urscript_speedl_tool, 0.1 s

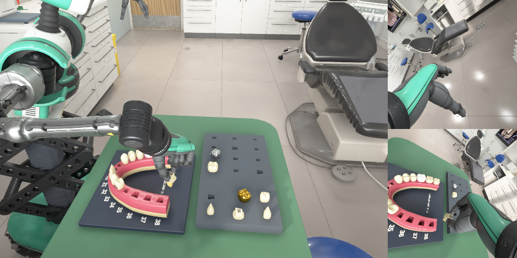R -57 449 498, 0 100 0, 51 0 86, 2, tips 15 35 124, 16 59 125, 7 45 63, -10 42 56, -22 42 51. L -293 305 1470, 0 100 0, -97 0 -22, 96, tips 15 12 123, 21 -106 124, 4 -106 125, -13 -107 122, -28 -104 102. Base. Camera 584, 0 55 84, 100 1 0

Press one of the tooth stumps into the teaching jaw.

speedl(in_tool([0.053, -0.045, 0.056, 0.01, 0.02, -0.72]), a=5) # right
rq_move(255) # right
set_thumb([0.000, 0.000, 0.000]) # right
set_index([0.000, 0.000, 0.000]) # right
set_middle([0.000, 0.000, 0.000]) # right
set_ring([0.000, 0.000, 0.000]) # right
set_little([0.000, 0.000, 0.000]) # right
speedl(in_tool([0.000, 0.000, 0.000, 0.00, 0.00, 0.00]), a=5) # left
rq_move(0) # left
set_thumb([0.000, 0.000, 0.000]) # left
set_index([0.000, 0.000, 0.000]) # left
set_middle([0.000, 0.000, 0.000]) # left
set_ring([0.000, 0.000, 0.000]) # left
set_little([0.000, 0.000, 0.000]) # left
set_base([0.000, 0.000, 0.00])
